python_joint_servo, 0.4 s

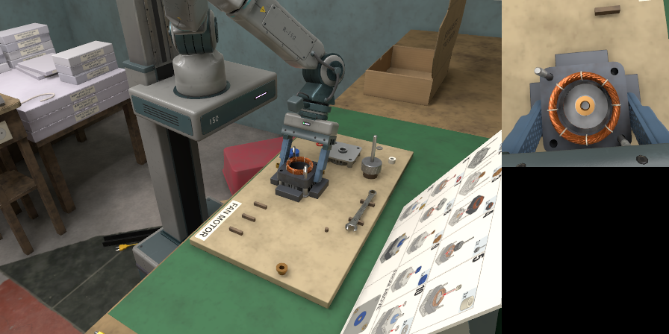R joints 47 54 58 124 -88 69 -30, 482 -106 52, 6 -44 -90, -99 -14 0, 76. Torso joints 528. Camera 890 -704 545, -57 61 -55, 75 65 -5
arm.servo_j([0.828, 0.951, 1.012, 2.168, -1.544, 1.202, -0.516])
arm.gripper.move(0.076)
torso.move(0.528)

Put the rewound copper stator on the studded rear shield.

arm.servo_j([0.828, 0.951, 1.008, 2.166, -1.544, 1.198, -0.519])
arm.gripper.move(0.086)
